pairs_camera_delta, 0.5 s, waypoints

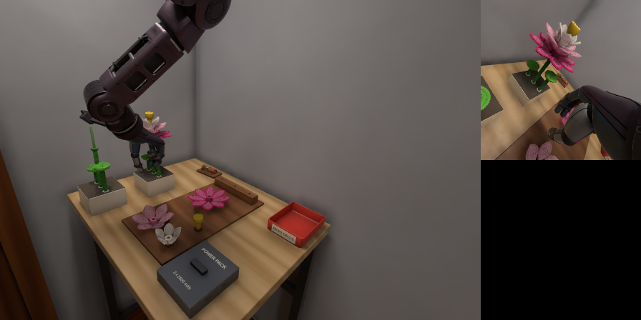R -239 16 601, -7 92 38, 45 -31 84, 26, tips 13 20 104, 20 57 105, 5 59 105, -8 34 55, -18 32 50. Base. Camera 402, 7 -92 -38

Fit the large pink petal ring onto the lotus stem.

position x=+151 y=+57 z=+70 rotation rx=+0.3 ry=-1.3 rz=-0.5 grip=+1 thumb thumb_x=+0 thumb_y=+0 thumb_z=+0 index index_x=+0 index_y=+1 index_z=+0 ring ring_x=+0 ring_y=+1 ring_z=+0 little little_x=+0 little_y=+0 little_z=+0 | base forward=+0 left=+0 turn_left=+0.0
